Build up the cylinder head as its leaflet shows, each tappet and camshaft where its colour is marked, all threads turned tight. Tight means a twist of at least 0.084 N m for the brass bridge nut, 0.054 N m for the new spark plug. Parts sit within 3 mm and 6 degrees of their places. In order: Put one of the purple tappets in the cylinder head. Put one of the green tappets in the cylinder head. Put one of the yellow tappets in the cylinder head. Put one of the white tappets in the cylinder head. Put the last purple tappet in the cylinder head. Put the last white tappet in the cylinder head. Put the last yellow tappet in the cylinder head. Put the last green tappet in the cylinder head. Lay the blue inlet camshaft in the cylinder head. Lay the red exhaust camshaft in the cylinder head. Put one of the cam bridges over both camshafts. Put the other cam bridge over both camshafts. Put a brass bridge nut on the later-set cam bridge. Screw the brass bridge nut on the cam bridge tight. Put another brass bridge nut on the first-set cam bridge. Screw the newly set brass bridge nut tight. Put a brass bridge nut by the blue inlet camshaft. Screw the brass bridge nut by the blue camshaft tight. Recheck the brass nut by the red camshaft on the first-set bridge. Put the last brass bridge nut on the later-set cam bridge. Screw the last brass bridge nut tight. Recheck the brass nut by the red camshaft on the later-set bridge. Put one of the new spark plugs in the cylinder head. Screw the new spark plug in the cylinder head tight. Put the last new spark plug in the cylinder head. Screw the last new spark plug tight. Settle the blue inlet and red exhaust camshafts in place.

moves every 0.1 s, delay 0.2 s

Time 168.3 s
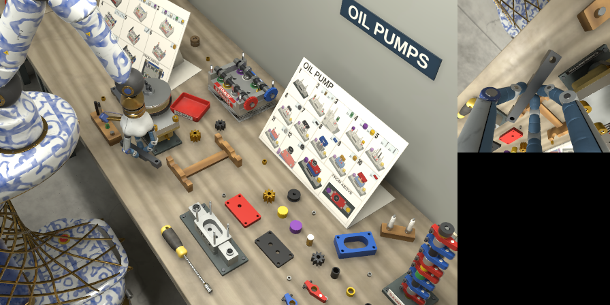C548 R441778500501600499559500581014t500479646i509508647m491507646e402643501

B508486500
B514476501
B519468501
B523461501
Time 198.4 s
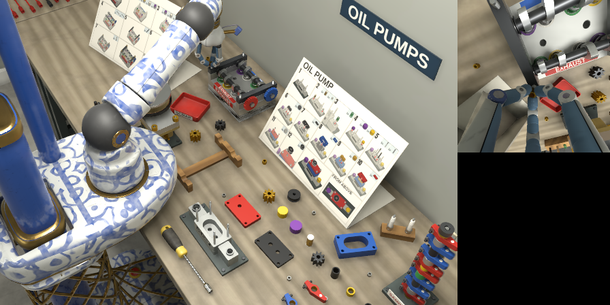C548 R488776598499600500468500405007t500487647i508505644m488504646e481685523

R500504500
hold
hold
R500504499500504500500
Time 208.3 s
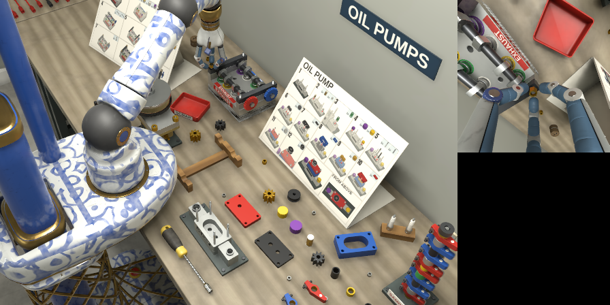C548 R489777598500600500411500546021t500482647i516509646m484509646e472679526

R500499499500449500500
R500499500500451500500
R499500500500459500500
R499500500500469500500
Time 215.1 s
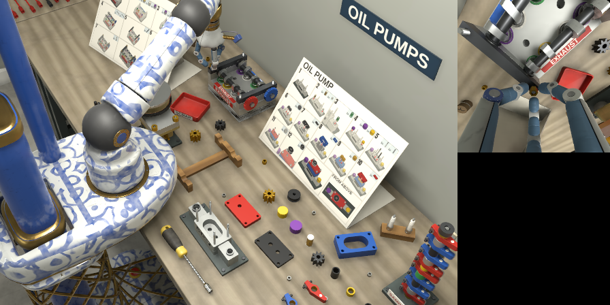C548 R488777598500600500433500426019t500482647i515509647m485509647e479682524

Rt500501500i499499500m504498500
R500500500500503500500m504498500
R500500500500513500500t500502499i497498499m501500500
R500500500500524500500t500508496i491495495m506496496
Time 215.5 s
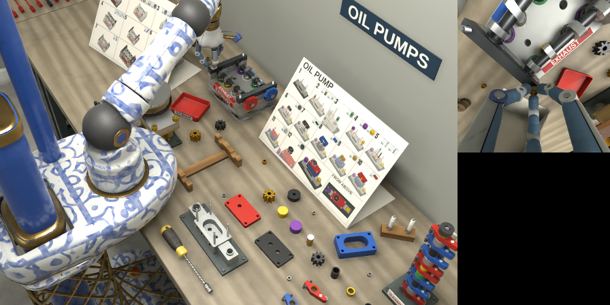C548 R488777598500600500435500424010t500487648i512507648m489506647e479683524

R500500500500537500500t500512494i486492492m510493493
R500500500500548500500t500514494i484492491m512492492
R500500500500552500500t500514493i483491490m514491491
R500500499500552500500t500515492i482490489m515491490
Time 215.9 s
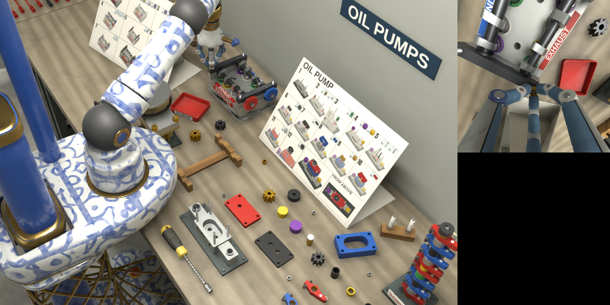C548 R488777598500600500412500452008t500487647i511506647m490506646e477682524

R499500499500552499500
R499499500500553499500t500514493
R500499500500553500500
R500499500500552500500
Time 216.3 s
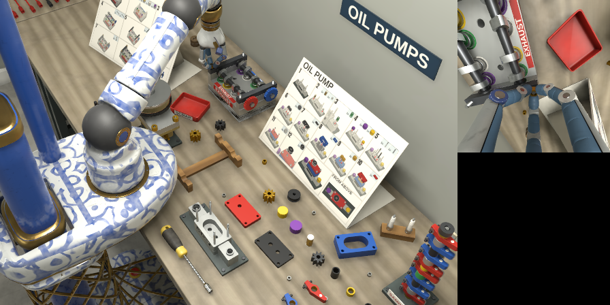C548 R489777598500600500404500529007t500488647i510506647m490506646e473679526

R499499500500552500500
R499500500500552500500
R499500500500552500500
R499499500500553500500
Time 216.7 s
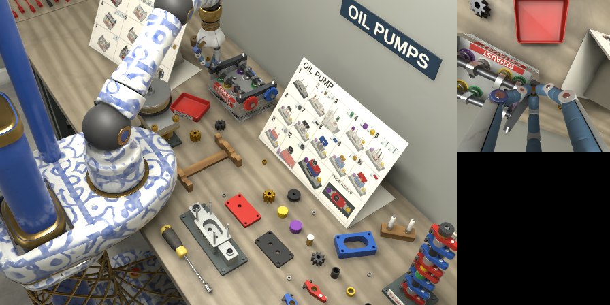C548 R489777598500600500456500590007t500488647i510506647m490506646e468678528

R500500500500553500500
R500500500500550499500
R499499500500540499500
R499500500500527500500
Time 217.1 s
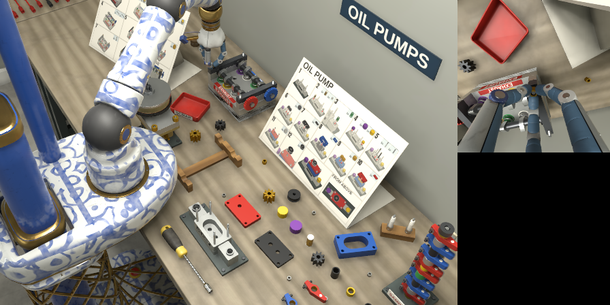C548 R489778598500600500534500594007t500488647i510506647m490505646e463677530

R500500500500514500500
hold
Rt500512494i486491492m514491492
Rt500511495i488492493m512492493
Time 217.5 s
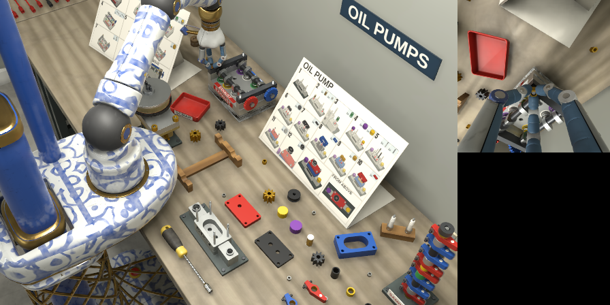C548 R489778598500600500571500570007t500488647i510506647m490506646e460677531

Rt500508496i491494495m509494495
R499500500500499500500t500503499i497498499m503498499
R499500500500497500500t500499500i500500499m500501500
R500500500500490500500t500499500i501500500m499501500
R500500500500481500500t500498499i502500499m499501499
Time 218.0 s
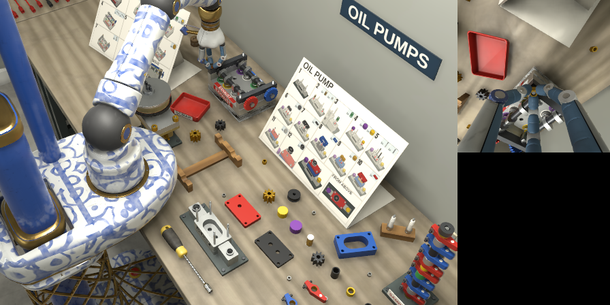C548 R489777598501600500570500571009t500488647i510507647m489506647e460677531

R500499500500467500500t500498499i502501499m499501499
R500498500500455501500t500495499i505503499m496502499
R500498500500450501500t500496500i504502500m496503500
R500499499500449500500
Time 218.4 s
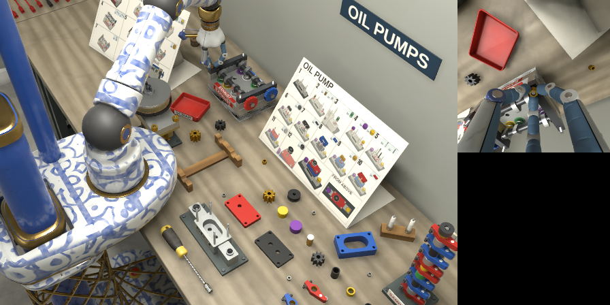C548 R489777598501600500537500593014t500485647i512508646m486507647e462677530

R500500499500449500500m499501500
R500499500500449500500
R500499500500449500500
R500500500500449500500
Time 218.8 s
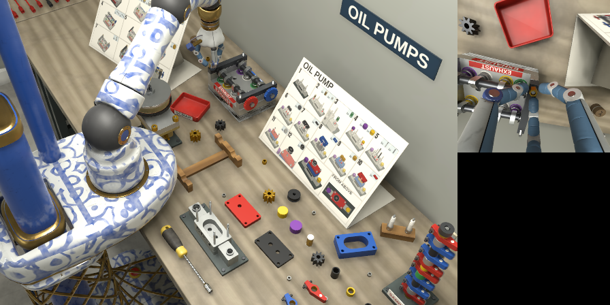C548 R488777598501600500461500592021t500482647i516509646m483510646e467677528

R500500500500449500500
R500499500500449500500
R500500499500449500500
R500500499499449501500
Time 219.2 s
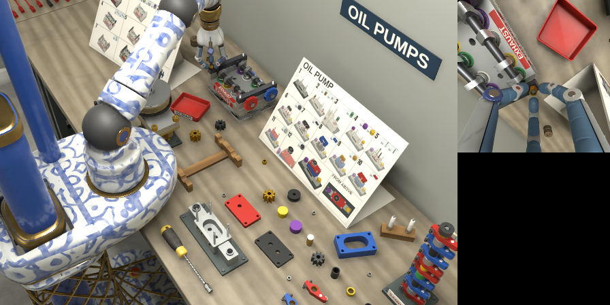C548 R488777598501600501407500537021t500482647i516509646m484509646e472678526

R500500500499449501500
R500500500500451500500
R499501500500459500500
R500501500500470500500
